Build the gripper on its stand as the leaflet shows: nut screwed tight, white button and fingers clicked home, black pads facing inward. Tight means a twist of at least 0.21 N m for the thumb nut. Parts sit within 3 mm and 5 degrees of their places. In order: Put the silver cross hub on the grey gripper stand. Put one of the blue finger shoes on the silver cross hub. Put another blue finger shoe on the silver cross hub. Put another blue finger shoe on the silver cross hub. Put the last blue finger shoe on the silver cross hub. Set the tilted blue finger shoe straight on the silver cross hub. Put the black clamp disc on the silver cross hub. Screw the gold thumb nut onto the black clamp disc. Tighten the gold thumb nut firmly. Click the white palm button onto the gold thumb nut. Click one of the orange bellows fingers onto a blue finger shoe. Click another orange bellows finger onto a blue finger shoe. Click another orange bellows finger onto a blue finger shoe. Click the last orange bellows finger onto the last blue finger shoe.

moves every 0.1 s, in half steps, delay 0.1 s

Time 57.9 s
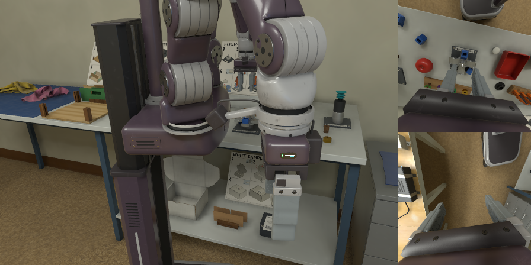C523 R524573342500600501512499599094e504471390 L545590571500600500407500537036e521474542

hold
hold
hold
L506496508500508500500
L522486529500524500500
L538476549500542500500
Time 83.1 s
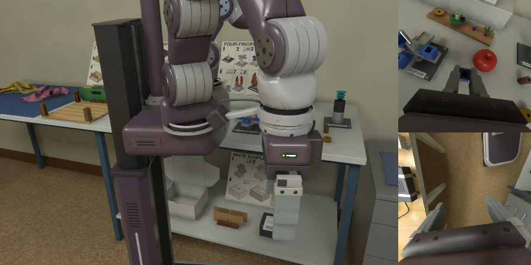C523 R525573342500600501512499599094e504471390 L581629564512565575599500484025e552526519

L496516501
hold
hold
L497500503
hold
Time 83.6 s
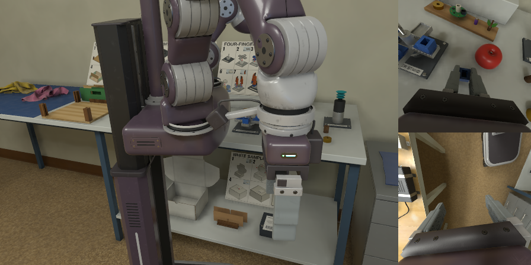C523 R525573341500600501512499599094e504471390 L581631564512565575599500484025e553528520

hold
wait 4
L498500499
L498502499502500501500
L499504502
L499508502
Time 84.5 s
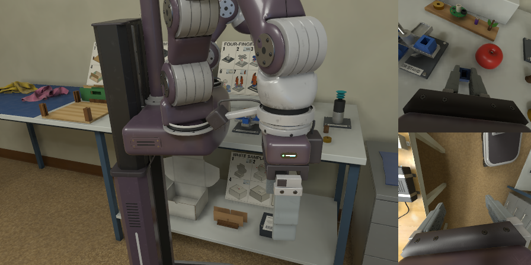C523 R525573341500600501512499599094e504471390 L580632564512564576599501484025e553529519

L499508502501500498500
L497510501
L497510501
L499508502
L500508500
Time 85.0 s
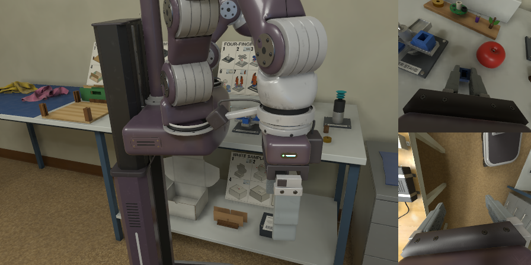C523 R525573342500600501512499599094e504471390 L581635565512564576599500484025e554532520

L498510499
L497498501
hold
hold
L499500502
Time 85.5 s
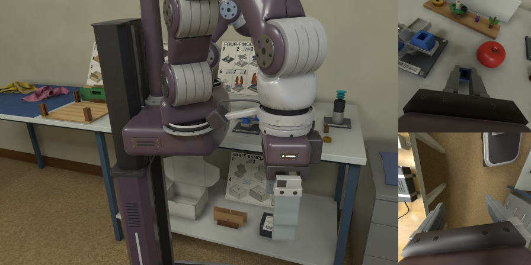C523 R525573342500600501512499599094e504471390 L581635565512564576599500484025e554532520

hold
hold
L498500499500500500523
hold
hold
hold
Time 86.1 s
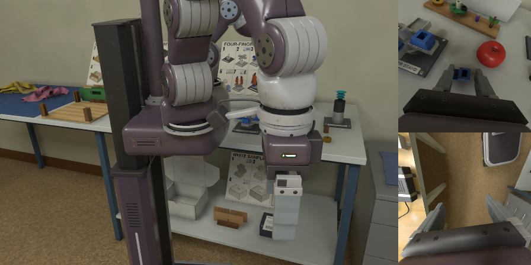C523 R525573342500600501512499599094e504471390 L581635564512564576599500484048e554532519

L498494499
L497488495
L496480486
L495468477497500501500
L495462477489500502500
L495464484478498503500
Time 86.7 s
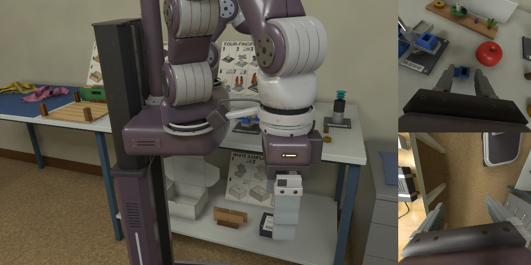C523 R525573341500600501512499599094e504471390 L580629560512567574599500484048e552525517

L497470491466498506500
L498478499460500507500
L499484504455500508500
L500488506453498507500
L499488508453498507500
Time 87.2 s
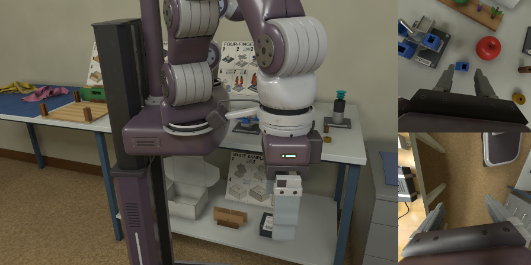C523 R525573342500600501512499599094e504471390 L579623559507589546599501484048e549508527

L501490509453498507500
L502494511458498507503
L502500513463500504500
L501504515467500504500
L499506515473500504500
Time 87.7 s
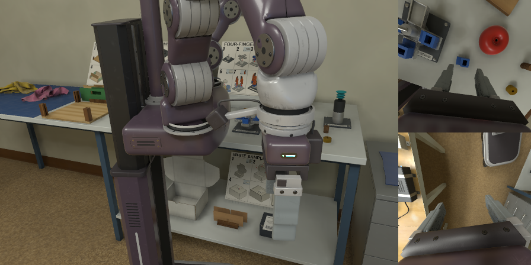C523 R525573342500600501512499599094e504471390 L580622561501599511599501485051e559499546

L500504513480500502500
L500502506487500500500
hold
L500498500496500499500
L500498500498500499500
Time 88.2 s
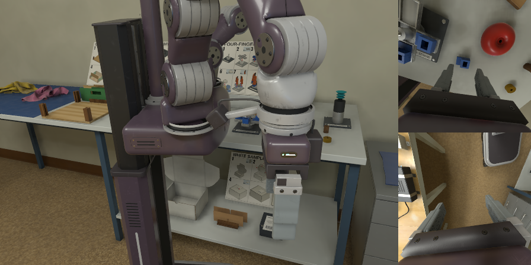C523 R525573342500600501512499599094e504471390 L580623563500600500599500485051e560500551

hold
hold
L499500502500500500497
L497508501
L498522499500500500495
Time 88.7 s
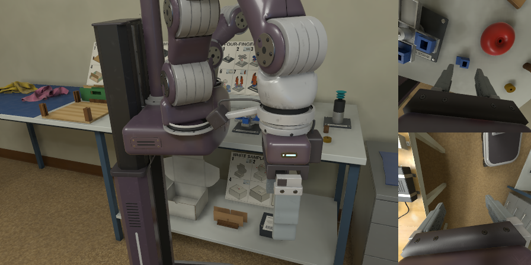C523 R525573342500600501512499599094e504471390 L581623563500600500599500485048e560501552

L498538499
L496550499
L498548499
L498540499
L498524499
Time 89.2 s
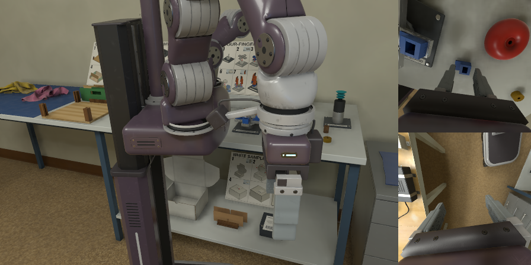C523 R525573342500600501512499599094e504471390 L580636563499600500599501485043e564511554

L498512499
hold
L497500501
L497498501501498498460
L498500499501498498460
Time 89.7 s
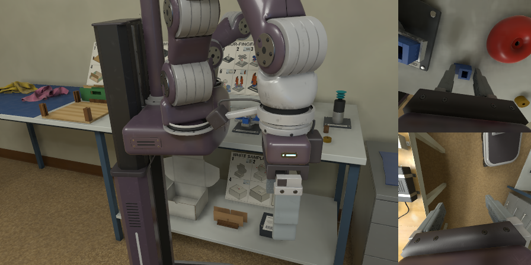C523 R525573342500600501512499599094e504471390 L580637563500600500599500485038e565513554

L498498499500500500462
hold
hold
hold
L499490502
L499478504500498500500
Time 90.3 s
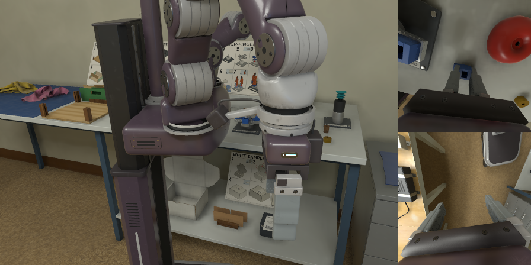C523 R525573342500600501512499599094e504471390 L580637563500600500599500485025e564512554

L494456517500486500500
L492434535500470500500
L482426559500448500500
L472432577500428500500
L459452583500414500500
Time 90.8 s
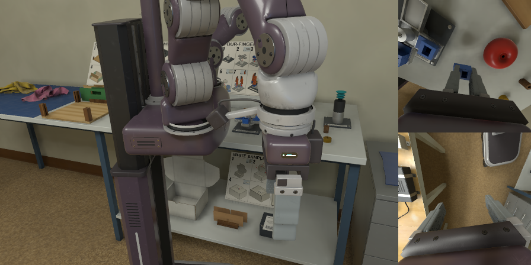C523 R525573342500600501512499599094e504471390 L578623572501600500599499514025e555500558

L446472579499410502500
L430486569499408502500
L420496555502410501500
L423510540502422501500
L434520526499440502500
